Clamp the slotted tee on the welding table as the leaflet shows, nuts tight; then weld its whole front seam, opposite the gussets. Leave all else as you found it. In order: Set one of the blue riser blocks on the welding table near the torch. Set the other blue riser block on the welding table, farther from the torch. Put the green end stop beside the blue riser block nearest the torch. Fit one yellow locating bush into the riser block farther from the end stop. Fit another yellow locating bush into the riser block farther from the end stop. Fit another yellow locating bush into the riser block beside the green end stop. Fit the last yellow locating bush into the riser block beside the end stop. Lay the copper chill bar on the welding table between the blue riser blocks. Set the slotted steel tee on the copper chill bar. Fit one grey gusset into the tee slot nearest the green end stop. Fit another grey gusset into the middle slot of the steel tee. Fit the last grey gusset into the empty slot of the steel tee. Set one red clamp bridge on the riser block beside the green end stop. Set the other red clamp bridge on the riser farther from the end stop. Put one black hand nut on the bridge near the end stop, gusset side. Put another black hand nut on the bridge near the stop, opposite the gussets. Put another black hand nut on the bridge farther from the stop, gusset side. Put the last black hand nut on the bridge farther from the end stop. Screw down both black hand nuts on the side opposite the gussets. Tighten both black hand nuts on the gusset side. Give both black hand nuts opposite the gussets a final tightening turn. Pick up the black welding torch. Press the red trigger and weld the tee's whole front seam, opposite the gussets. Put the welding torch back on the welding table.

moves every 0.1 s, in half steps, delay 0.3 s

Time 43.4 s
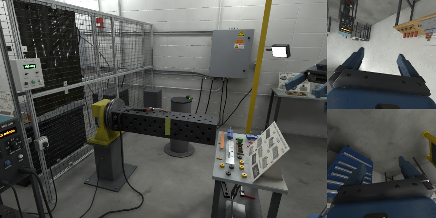C518 R821623598527594521438500578094e808607515 L607534399414544473530500405094e680585422

hold
L500500500 E498501
E481509
E451524
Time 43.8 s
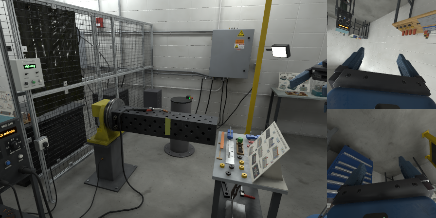C518 R821623598527594521438500578094e808607515 L608533397414542472531500405094e680584421

E420540
E400549
E400549
E421539
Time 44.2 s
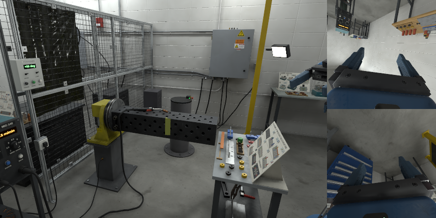C518 R821623598527594521438500578094e808607515 L608533397414542472531500405094e680584421

hold
hold
hold
hold
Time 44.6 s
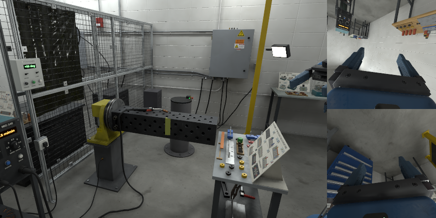C518 R821623598527594521438500578094e808607515 L608533397414542472531500405094e680584421

hold
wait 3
B500504500
B501510500
B502516500
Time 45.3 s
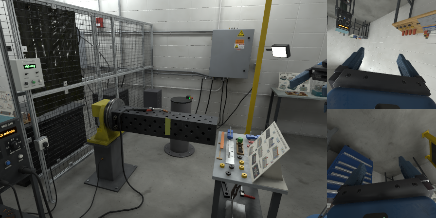C518 R821623598527594521438500578094e808607515 L608533397414542472531500405094e680584421

B502521500
B503526500
B504531501
B504535501
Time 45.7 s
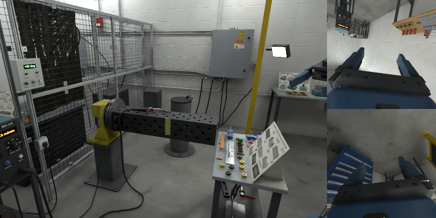C518 R819624596526594521438500578094e805607513 L606532395414542472531500405094e677584418

B504540500
B505544500
B505548500
B505551501
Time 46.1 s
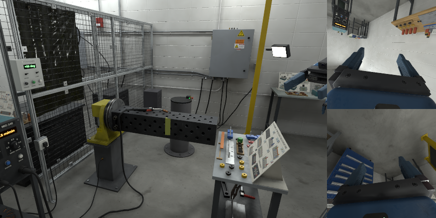C518 R808624586527594521438500578094e795607504 L595533385414542471532500405094e667584409

B505554501
B506556500
B506558500
B507560501
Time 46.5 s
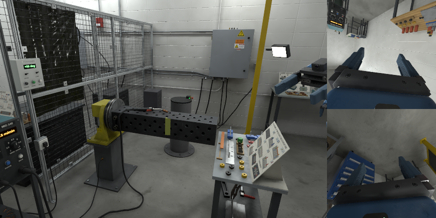C518 R793624572527594521438500578094e780607490 L580533371414542471532500405094e652584395

B507560501
B506560500
B506561500
B506559501
